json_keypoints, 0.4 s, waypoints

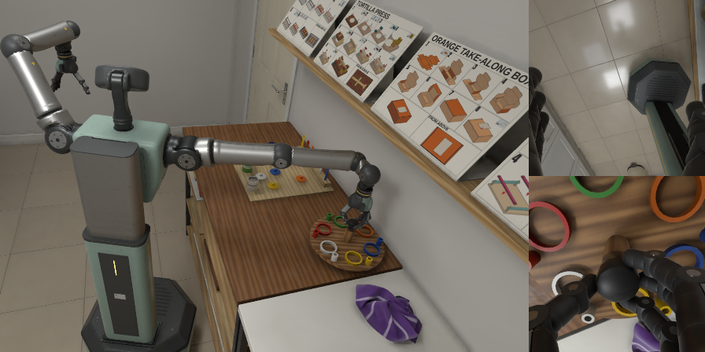R 7 -906 139, 0 0 -100, -5 -100 0, 34, tips 0 -25 145, 23 14 146, 0 26 146, -23 8 146. L 490 413 319, 0 0 -100, 0 -100 0, 126, tips 0 76 145, 23 -74 147, 0 -74 147, -23 -74 147. Base. Camera -1114 -498 1104, 81 -2 -58, 6 -99 12
{"right": {"points": [6.9, -906.1, 259.0, 8.2, -879.4, 139.0, 5.5, -932.8, 139.0], "thumb": [0.0, -25.0, 144.5], "index": [23.0, 14.0, 146.2], "middle": [0.0, 26.3, 145.6], "ring": [-23.0, 7.6, 146.4]}, "left": {"points": [490.3, 412.8, 438.9, 490.0, 339.7, 318.9, 490.0, 485.8, 318.9], "thumb": [0.0, 75.7, 144.9], "index": [23.0, -74.1, 146.5], "middle": [0.0, -74.1, 146.5], "ring": [-23.0, -74.1, 146.5]}, "base": [0.0, 0.0, 0.000]}

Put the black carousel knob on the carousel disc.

{"right": {"points": [6.2, -906.8, 262.8, 10.4, -887.2, 142.9, 1.8, -925.9, 142.8], "thumb": [0.0, -11.1, 140.3], "index": [23.0, 7.5, 143.7], "middle": [0.0, 17.8, 144.0], "ring": [-23.0, 2.5, 144.5]}, "left": {"points": [490.2, 412.9, 438.9, 490.1, 339.8, 319.0, 490.0, 485.9, 318.9]}, "base": [0.3, 0.0, 0.000]}
